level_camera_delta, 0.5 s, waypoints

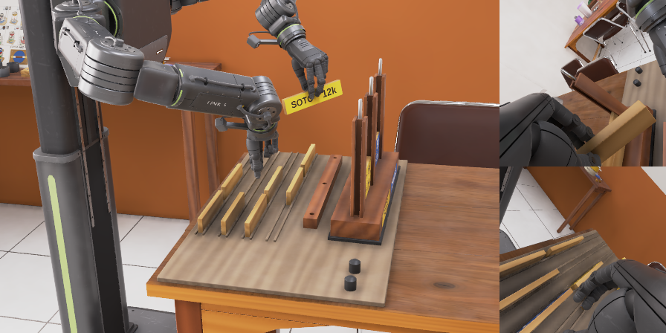R -4 562 1366, 2 100 -2, -1 2 100, 31, tips 13 18 104, 20 61 106, 5 61 105, -8 34 55, -18 33 50. L 121 436 1488, 19 98 -6, -52 15 84, 6, tips 13 -27 105, 21 -45 106, 5 -46 105, -9 -35 47, -18 -35 43. Base. Camera 1479, -1 38 93, 100 3 0

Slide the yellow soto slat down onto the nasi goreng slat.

R477524477499449499500t500500500i500500500m500500500r500500500l500500500 L548480449488450499494t502483494i498510497m499507497r500500500l500500500 B500500500
